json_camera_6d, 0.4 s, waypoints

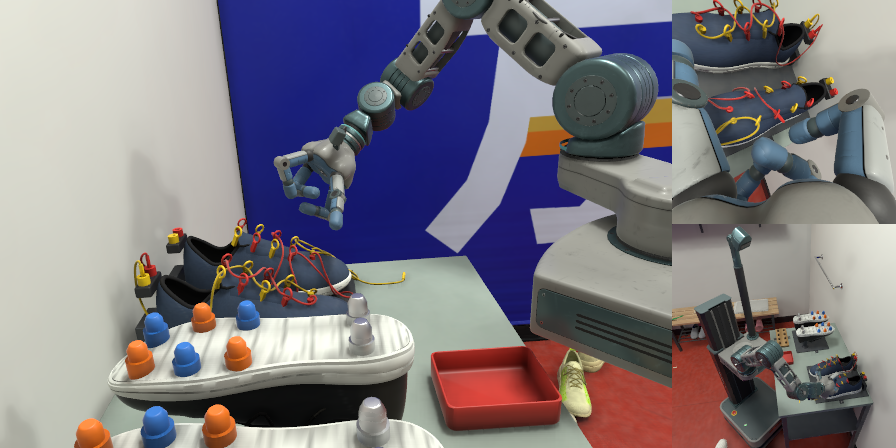R -84 -23 926, -62 76 -20, -58 -27 77, 84, tips 0 -126 136, 20 0 124, 0 -24 98, -21 0 124. Base. Camera 433, -7 -94 -34
{"arm": {"position": [-0.084, -0.023, 0.926], "rotation": [-0.530, -0.587, -0.612, -0.581, -0.274, 0.766], "gripper": 0.084, "thumb": [0.000, -0.126, 0.136], "index": [0.020, 0.000, 0.124], "middle": [0.000, -0.024, 0.098], "ring": [-0.021, 0.000, 0.124]}, "base": [0.000, 0.000, 0.000]}

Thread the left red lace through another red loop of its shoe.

{"arm": {"position": [-0.096, -0.005, 0.926], "rotation": [-0.513, -0.610, -0.604, -0.581, -0.271, 0.767], "gripper": 0.083, "thumb": [0.000, -0.126, 0.135], "index": [0.021, 0.000, 0.124], "middle": [0.000, -0.024, 0.098], "ring": [-0.021, 0.000, 0.125]}, "base": [0.000, 0.000, 0.000]}
